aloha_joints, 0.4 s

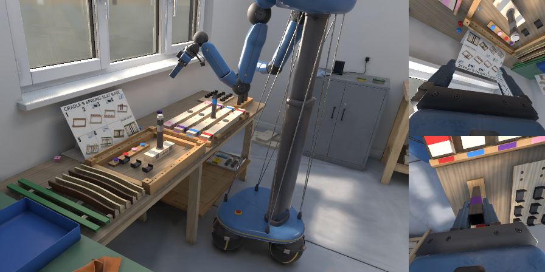R joints 16 17 77 0 -94 59, 524 -339 146, 0 0 -100, 96 27 0, 30. L joints 40 1 140 0 -106 0, 386 475 401, 44 38 -82, -65 76 0, 94. Torso joints 829. Base. Camera -824 1576 790, 60 -68 -41, -73 -68 7
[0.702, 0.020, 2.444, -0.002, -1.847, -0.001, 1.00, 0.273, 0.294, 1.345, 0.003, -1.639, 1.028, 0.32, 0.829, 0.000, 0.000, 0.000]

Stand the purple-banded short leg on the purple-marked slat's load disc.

[0.703, 0.020, 2.444, -0.001, -1.847, -0.002, 1.00, 0.273, 0.293, 1.412, 0.003, -1.704, 1.028, 0.00, 0.829, 0.000, 0.000, 0.000]
